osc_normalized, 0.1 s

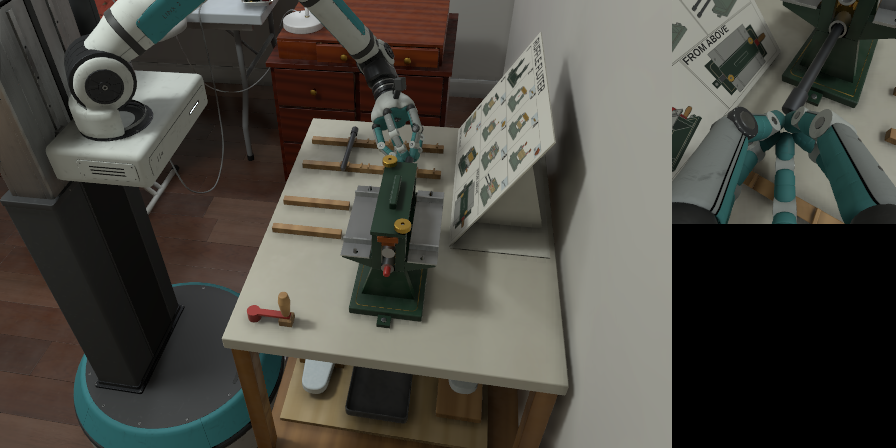R 637 134 83, 40 -79 -47, -69 8 -72, 10, tips 0 -12 147, 10 -2 147, 10 13 147, -6 10 147, -11 -3 147. Base. Camera 718 -916 835, -17 72 -67, 98 19 -5

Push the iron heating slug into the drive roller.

[-0.003, -0.073, 0.008, 0.000, 0.000, 0.000, 0.93, 0.000, 0.000, 0.000, 0.000, 0.000, 0.000, -0.005, -0.009, 0.001, 0.000, 0.000, 0.000, 0.000, 0.000, 0.000, 0.000, 0.000, 0.000]
